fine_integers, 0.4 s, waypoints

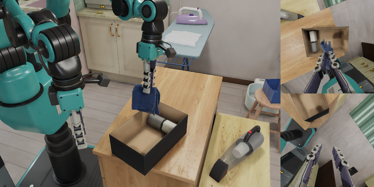R 400 -420 257, 0 0 -100, 43 -90 0, 39. L 522 -135 232, -6 -16 -99, -32 -93 17, 7. Camera 670 -848 715, -20 80 -57, 98 22 -4
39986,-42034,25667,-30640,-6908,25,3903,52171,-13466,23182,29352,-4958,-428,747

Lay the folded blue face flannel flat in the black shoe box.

39990,-42044,25657,-30641,-6907,23,3902,49758,-21816,19959,28927,-7025,-586,462
